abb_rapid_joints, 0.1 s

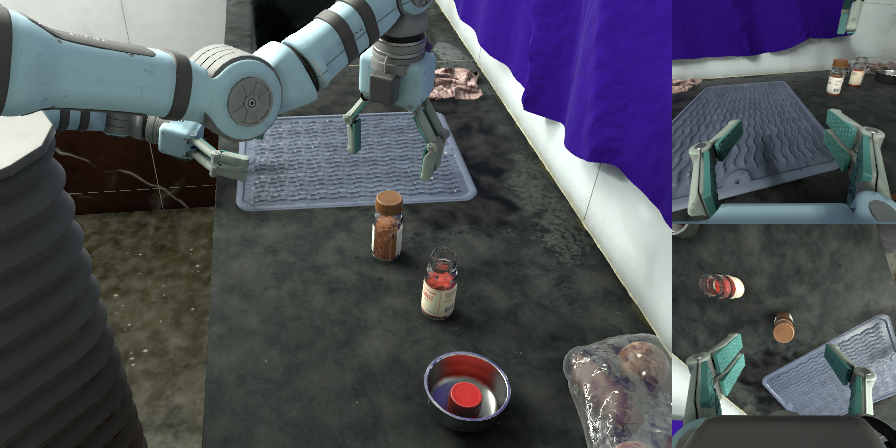R joints 59 19 52 11 -112 158, 517 -362 172, 0 0 -100, -17 98 0, 100. L joints 31 -10 37 83 -50 71, 533 -70 61, 49 -85 -21, -87 -50 0, 100. Torso joints 391. Camera -118 -771 647, 62 49 -62, 62 -78 0
T_ROB_R: MoveAbsJ [58.8,18.9,52.2,10.5,-112.1,157.7], vmax, fine, tool0;
T_ROB_R: g_MoveTo 100.0;
T_ROB_L: MoveAbsJ [30.7,-10.0,36.7,83.4,-49.7,71.0], vmax, fine, tool0;
T_ROB_L: g_MoveTo 99.8;
Set_torso [390.6];

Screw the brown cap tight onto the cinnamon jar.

Stop;
